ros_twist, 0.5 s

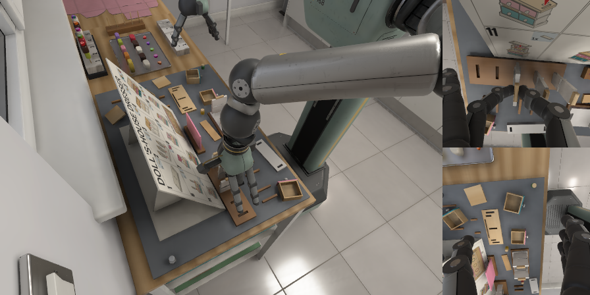R 454 -255 1004, -1 0 -100, -100 -2 1, 126, tips 0 -75 145, 23 74 147, 0 74 147, -23 74 147. L 559 229 891, 0 0 -100, 2 -100 0, 1, tips 0 10 144, 23 -90 139, 0 -9 146, -23 -90 139. Base. Camera 747 492 1471, -29 -51 -81, -89 44 5

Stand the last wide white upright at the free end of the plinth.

right_twist: {linear: {x: -0.001, y: 0.000, z: 0.000}, angular: {x: 0.00, y: 0.00, z: 0.00}}
right_gripper: {position: 0.126}
right_thumb: {thumb_x: 0.000, thumb_y: 0.000, thumb_z: 0.000}
right_index: {index_x: 0.000, index_y: 0.000, index_z: 0.000}
right_middle: {middle_x: 0.000, middle_y: 0.000, middle_z: 0.000}
right_ring: {ring_x: 0.000, ring_y: 0.000, ring_z: 0.000}
left_twist: {linear: {x: -0.078, y: -0.010, z: 0.091}, angular: {x: 0.00, y: 0.00, z: 0.00}}
left_gripper: {position: 0.001}
left_thumb: {thumb_x: 0.000, thumb_y: 0.000, thumb_z: 0.000}
left_index: {index_x: 0.000, index_y: 0.003, index_z: 0.000}
left_middle: {middle_x: 0.000, middle_y: 0.000, middle_z: 0.000}
left_ring: {ring_x: 0.000, ring_y: 0.008, ring_z: 0.004}
cmd_vel: {linear: {x: 0.000, y: 0.000}, angular: {z: 0.000}}
